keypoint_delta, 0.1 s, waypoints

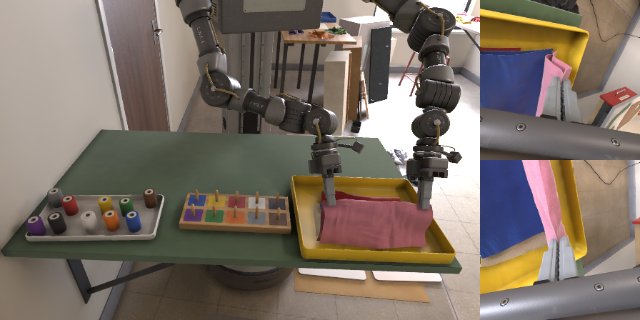R 247 555 644, 12 81 -57, -4 -57 -82, 2. L 487 554 632, -8 82 -57, -4 -57 -82, 2. Base. Camera 664, 1 55 83, 100 -1 0

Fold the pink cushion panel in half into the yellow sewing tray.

R502511517499498495499503502 L500511517500501503500496495 B500500500
